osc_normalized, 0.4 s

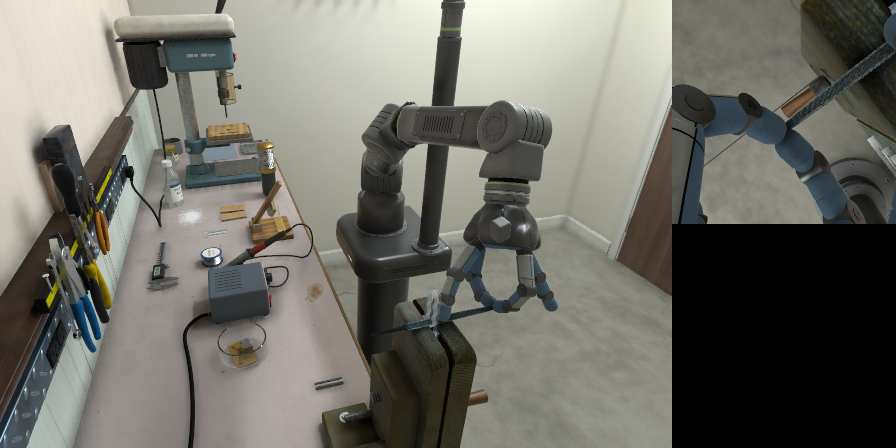R 122 701 226, 22 40 -89, 14 -92 -37, 0, tips 0 -10 131, 84 0 147, -1 5 131, -108 0 135. Camera 458 1108 628, -23 -85 -48, -96 27 -1

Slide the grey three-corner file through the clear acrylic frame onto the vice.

[0.001, 0.000, -0.002, 0.000, 0.000, 0.000, 1.00, 0.000, 0.000, 0.000, 0.000, 0.000, 0.000, 0.000, 0.000, 0.000, 0.000, 0.000, 0.000]
